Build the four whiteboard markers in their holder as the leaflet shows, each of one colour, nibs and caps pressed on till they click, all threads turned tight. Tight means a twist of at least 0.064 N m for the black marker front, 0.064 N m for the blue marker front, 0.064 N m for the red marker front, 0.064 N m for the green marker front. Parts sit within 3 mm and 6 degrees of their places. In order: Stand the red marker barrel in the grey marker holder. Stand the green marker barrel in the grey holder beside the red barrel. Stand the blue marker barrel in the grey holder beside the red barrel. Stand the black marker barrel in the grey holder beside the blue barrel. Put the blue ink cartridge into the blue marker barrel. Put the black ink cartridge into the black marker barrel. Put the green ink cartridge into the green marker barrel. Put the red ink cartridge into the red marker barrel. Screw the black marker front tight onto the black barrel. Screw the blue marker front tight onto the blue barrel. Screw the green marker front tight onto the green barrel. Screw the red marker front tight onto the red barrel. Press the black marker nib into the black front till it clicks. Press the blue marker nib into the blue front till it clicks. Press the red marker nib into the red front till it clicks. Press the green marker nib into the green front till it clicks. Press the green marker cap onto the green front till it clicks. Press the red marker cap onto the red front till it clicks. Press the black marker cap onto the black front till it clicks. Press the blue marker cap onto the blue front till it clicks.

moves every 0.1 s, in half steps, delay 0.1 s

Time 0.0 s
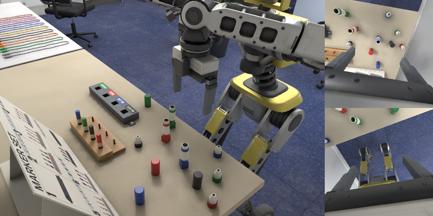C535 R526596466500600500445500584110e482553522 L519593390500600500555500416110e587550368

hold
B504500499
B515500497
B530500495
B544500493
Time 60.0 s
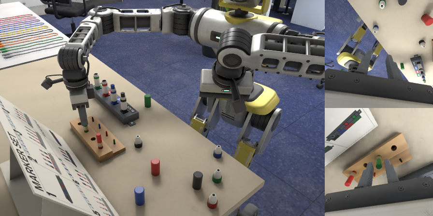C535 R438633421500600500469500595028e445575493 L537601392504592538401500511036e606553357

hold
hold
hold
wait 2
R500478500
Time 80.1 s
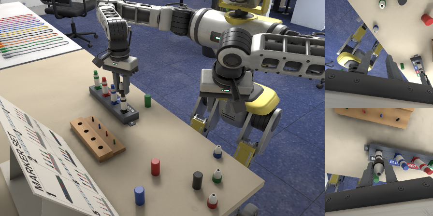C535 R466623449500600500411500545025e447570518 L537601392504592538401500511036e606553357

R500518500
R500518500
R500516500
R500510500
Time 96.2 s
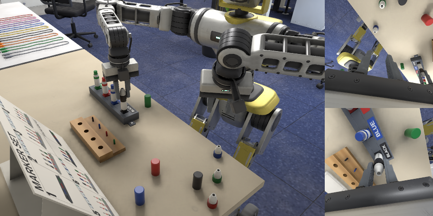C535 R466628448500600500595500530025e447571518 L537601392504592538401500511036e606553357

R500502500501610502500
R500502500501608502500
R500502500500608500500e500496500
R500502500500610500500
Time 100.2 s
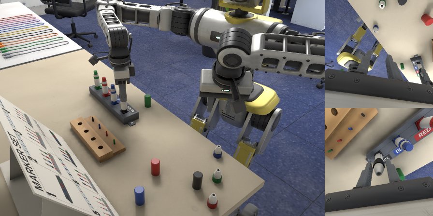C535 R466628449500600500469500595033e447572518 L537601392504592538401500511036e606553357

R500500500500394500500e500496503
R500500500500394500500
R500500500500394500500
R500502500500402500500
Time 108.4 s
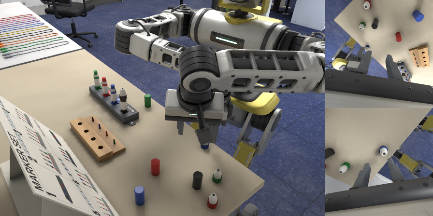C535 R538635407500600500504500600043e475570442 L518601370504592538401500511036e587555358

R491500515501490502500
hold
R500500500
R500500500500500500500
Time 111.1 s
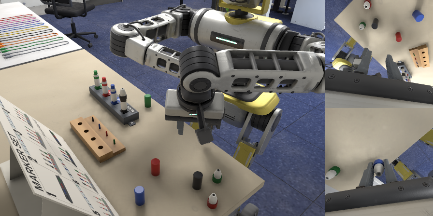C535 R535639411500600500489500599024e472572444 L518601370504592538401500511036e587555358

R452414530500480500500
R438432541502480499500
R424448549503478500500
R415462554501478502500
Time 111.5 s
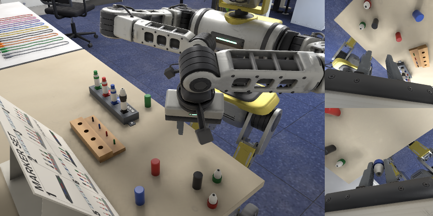C535 R525621417500600499474501597024e463563455 L518601370504592538401500511036e587555358

R412474556501480502500e445492599
R412482556503480500500
R410488558503480500500
R409492559500480500500
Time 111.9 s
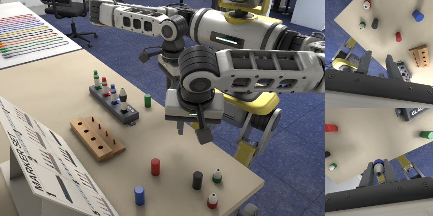C535 R506614429500600499459500591024e451562477 L518601370504592538401500511036e587555358

R409494559500480500500
R409498559501480502500
R410500558501478502500
R410502558501478502500e509516605
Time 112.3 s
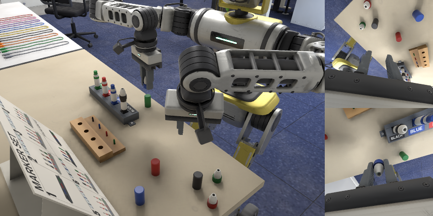C535 R488612441501600499447501585024e446567502 L518601370504592538401500511036e587555358

R409504559501480502500e517516599
R410508558501480502500e522516592
R415514557503480500500
R432522543501484502500
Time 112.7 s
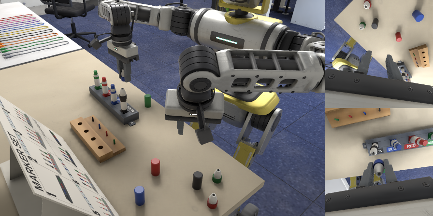C535 R469613454500600499434501575024e449571525 L518601370504592538401500511036e587555358

R455526527500488500500
R478518514
R494506505501498502500
hold
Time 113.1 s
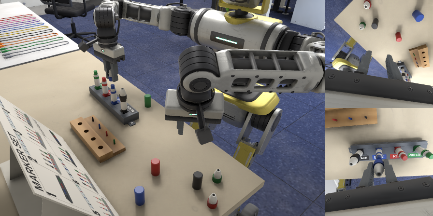C535 R455617463501600500426501567024e453573534 L518601370504592538401500511036e587555358

hold
hold
hold
R499508498
R499518498
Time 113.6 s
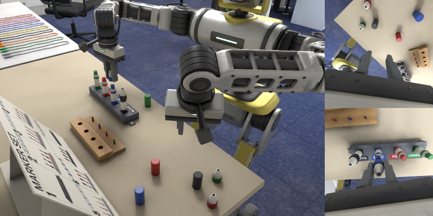C535 R455618463500600500426500567024e452573534 L518601370504592538401500511036e587555358

R500520497
R502518499498500501500
R500518500
R500518500
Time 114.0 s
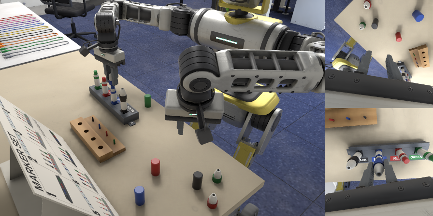C535 R455621462499600500426499567024e452574534 L518601370504592538401500511036e587555358

R500518500
R500518500
R500518500
R500516500
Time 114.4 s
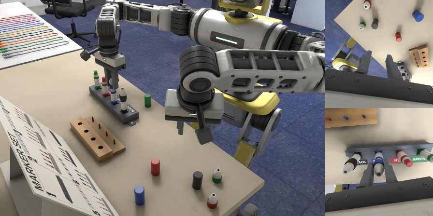C535 R455626462499600500426500567024e453575534 L518601370504592538401500511036e587555358

hold
hold
hold
R500506500500544500500
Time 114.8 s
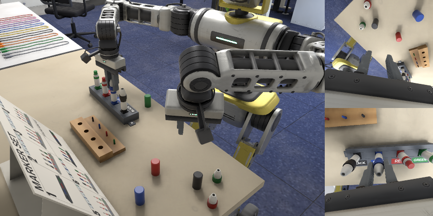C535 R455627462499600500426500567024e453575534 L518601370504592538401500511036e587555358

R500506500499590498500
R500506500499604498500
R500506500500606500500
R500506500500606500500
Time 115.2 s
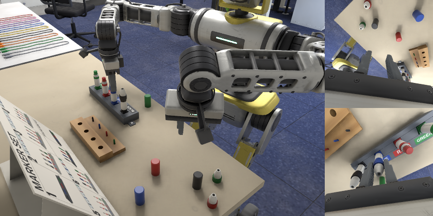C535 R455627462500600500479500598024e453576535 L518601370504592538401500511036e587555358

R500506500498606501500
R500506500498608501500e501494502 Le500500500
R499506498499608498500
R499506498499606498500
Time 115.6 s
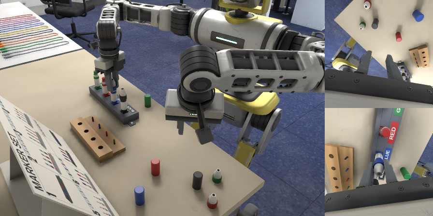C535 R455627462499600500556500583024e453575534 L518601370504592538401500511036e587555358

R500506500498606501500
R500506500498606501500
R499506498500606500500
R499506498500608500500
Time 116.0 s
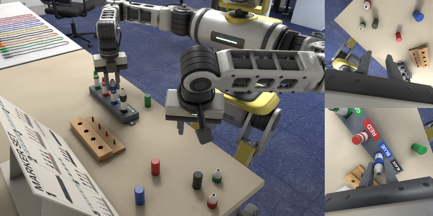C535 R455627462500600500598500517024e453576535 L518601370504592538401500511036e587555358

R500506500498608501500
R498506501498606501500
R497506500500606500500e501496502
R499506498500606500500
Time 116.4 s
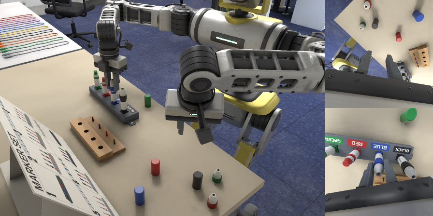C535 R455627462500600500581500441024e453576535 L518601370504592538401500511036e587555358

R500506500498606501500
R500506500498608501500
R497506500500608500500
R499506498500606500500
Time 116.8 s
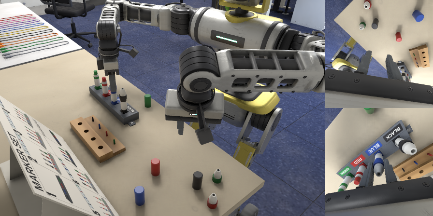C535 R456627462500600499513499401024e453576535 L518601370504592538401500511036e587555358

R499506498500606500500
R500506500500606500500
R498508501500606500500e501494502 Le501500502
R498508501500608500500
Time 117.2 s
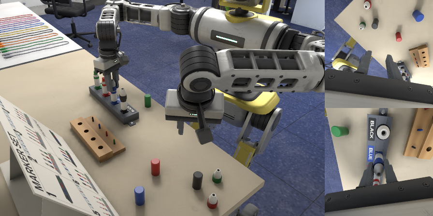C535 R455627462500600500438500421024e453576534 L518601370504592538401500511036e587555358

R500506500500600500510
R500508500500562500509
R499504498
R500498500500504500500
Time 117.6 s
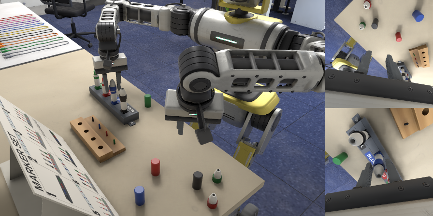C535 R455629462500600500405500468033e453576535 L517601370504592538401500511036e587555358

R500498500500492500500
R500500500500454500500
R500500500500412500500
R500500500500394500500
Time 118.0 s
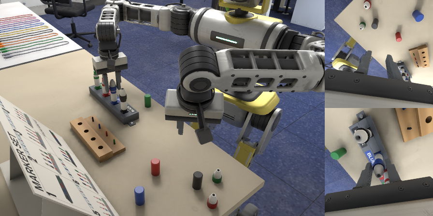C535 R455628462500600500416500446033e453576535 L518601370504592538401500511036e587555358

R500500500500392500500
R500498500500390500500
R500498500500390500500
R500500500500390500500e500494500 Le500502500
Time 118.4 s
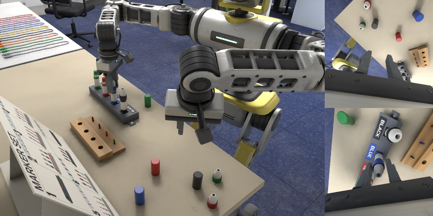C535 R455628462500600500483500401033e453576535 L518601370504592538401500511036e587555358

R500500500500390500500
R500498500500392500500
R500500500500392500500
R500500500500390500500
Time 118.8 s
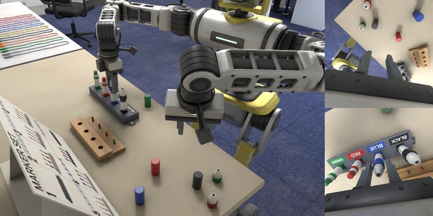C535 R455628462500600500561500421033e453575535 L518601370504592538401500511036e587555358

R500500500500390500500
R500500500500390500500
R500500500500390500500
R500500500500390500500e501494502 Le500502500
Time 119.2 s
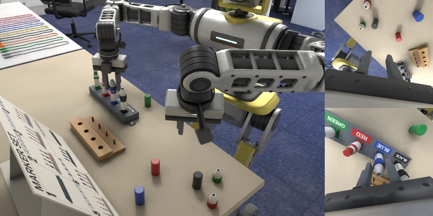C535 R455628462500600500600500493033e453576534 L518601370504592538401500511036e587555358

R500500500500392500500
R500498500500392500500
R500500500500390500500
R500500500500390500500
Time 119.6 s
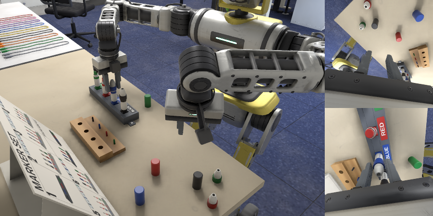C535 R455628462500600500572500569033e453576535 L518601370504592538401500511036e587555358

R500498500500390500500
R500498500500390500500
R500500500500392500500
R500500500501392502500e502496499
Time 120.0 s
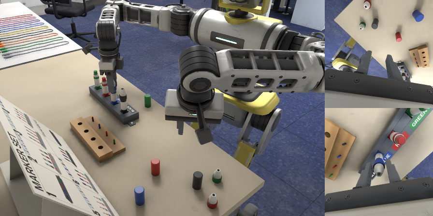C535 R455627462500600499497501600033e453576535 L518601370504592538401500511036e587555358

R500500500501390502500
R500500500500390500500
R500500500502390499500
R500498500500392500500
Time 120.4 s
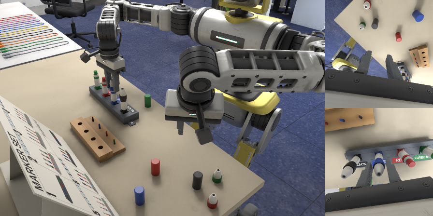C535 R455627462500600499424500565033e453576535 L518601370504592538401500511036e587555358

R500500500500398500500
R500500500501436502500
hold
R500500500500498500500
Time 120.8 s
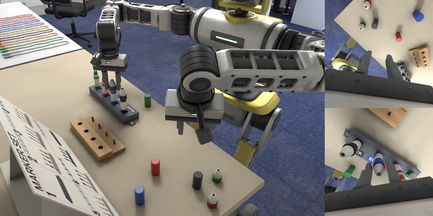C535 R455627462499600500401499511033e453576535 L518601370504592538401500511036e587555358

R498500501500500500486
hold
R500500500
hold
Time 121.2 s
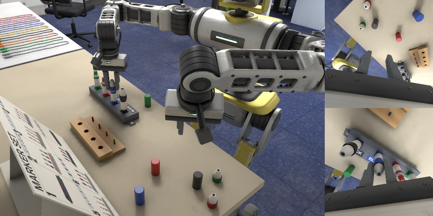C535 R455627462499600500401499511024e453576535 L518601370504592538401500511036e587555358

hold
R500500500500500500494
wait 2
R500500500500546500500e500492500 Le501500502
R500500500500594500500
R500500500499608498500
R500502500499608498500
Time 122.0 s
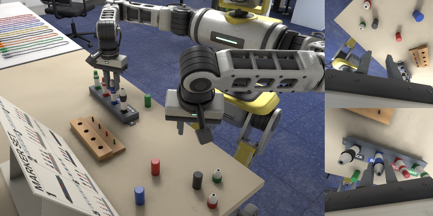C535 R455627462499600500410499544025e453575534 L518601370504592538401500511036e587555358

R500500500498610501500
R499500498498610501500
R499500498500610500500
R499500498500610500500
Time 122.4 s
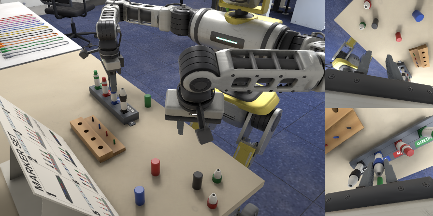C535 R455627462499600500472500596025e453576535 L518601370504592538401500511036e587555358

R500502500498610501500
R500502500498608501500e502494503 Le500500500
R499500498498608501500
R499500498498610501500
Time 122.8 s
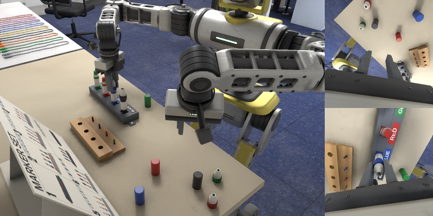C535 R455627462500600500552500585024e453576534 L518601370504592538401500511036e587555358

R499502498498610501500
R499502498498610501500
R500502500498610501500
R500502500498610501500
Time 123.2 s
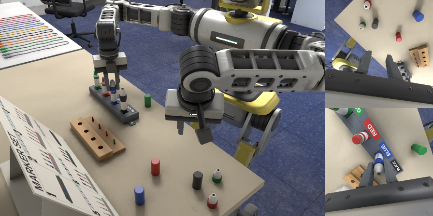C535 R455628462500600500598500518024e453576534 L518601370504592538401500511036e587555358

R500502500498610501500
R499502498500608500500e500494500 Le500500500
R499502498500608500500
R500502500500610500500
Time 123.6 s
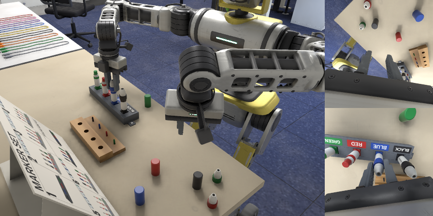C535 R455628462500600500579500439024e453576535 L518601370504592538401500511036e587555358

R498502501498610501500
R498502501498610501500
R500502500500610500500
R499502498500610500500
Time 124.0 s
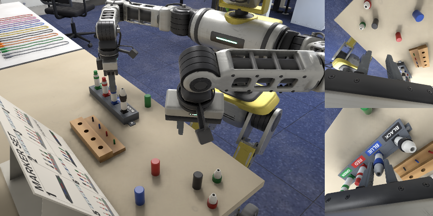C535 R455628462500600499508499400024e453576535 L518601370504592538401500511036e587555358

R499502498500608500500
R500502500500608500500e500494500 Le500500500
R500502500500610500500
R500502500498602501510
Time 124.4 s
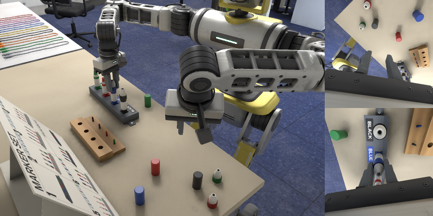C535 R455628462500600500431500427024e453575535 L518601370504592538401500511036e587555358

R500502500500564500509
R500502500500522500500
hold
R500500500500492500500
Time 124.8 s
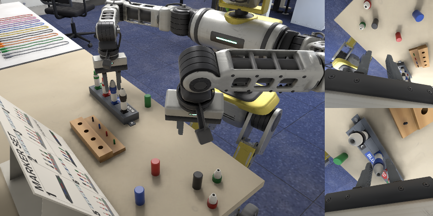C535 R455628462500600500405500469033e453575535 L518601370504592538401500511036e587555358

R500498500500454500500
R500498500500412500500
R500500500500394500500
R500500500500390500500
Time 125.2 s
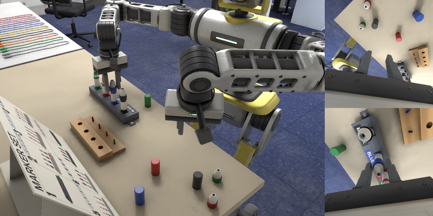C535 R455628462500600500421499438033e453576535 L518601370504592538401500511036e587555358

R500500500500390500500
R500500500501390502500e500494500 Le500500500
R500500500501390502500
R500500500500390500500
